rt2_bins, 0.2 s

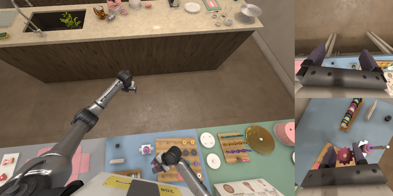R 60 -74 227, -52 43 -74, 64 77 0, 46. L 543 202 273, 0 0 -100, 0 -100 0, 94. Base. Camera 215 8 1002, 36 5 -93, 15 -99 0

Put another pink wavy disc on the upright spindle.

0 144 152 148 125 123 128 141 128 128 128 128 128 128 0 128 128 128
